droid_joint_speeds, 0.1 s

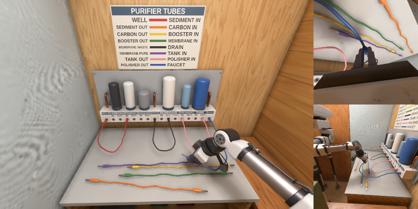R joints 90 88 -86 114 103 -67 -28, 689 -162 102, 33 38 -86, -76 65 -1, 12. Torso joints 658. Base. Head 0 28. Camera 261 0 618, 88 0 -47, 0 -100 0

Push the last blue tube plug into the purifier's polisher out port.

[-0.28, 0.27, 0.04, -0.43, -0.24, 0.19, 1.02, 1.00, 0.006, 0.000, 0.000, 0.00, 0.00, 0.00]
